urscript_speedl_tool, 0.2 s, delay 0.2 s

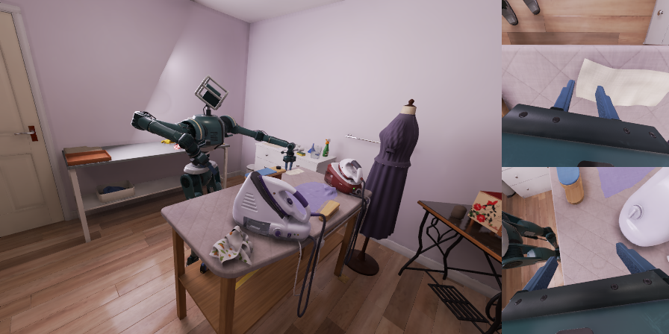R -203 414 1081, 44 80 41, 68 0 -73, 110. L 380 615 1744, 1 100 -1, 86 0 50, 40. Base. Camera 1536, 3 34 94, 100 -8 0

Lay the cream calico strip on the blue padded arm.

speedl(in_tool([0.000, 0.000, 0.000, 0.00, 0.00, 0.00]), a=5) # right
rq_move(1) # right
speedl(in_tool([0.002, 0.000, 0.033, 0.02, 0.00, -0.02]), a=5) # left
rq_move(163) # left
set_base([0.000, 0.000, 0.00])
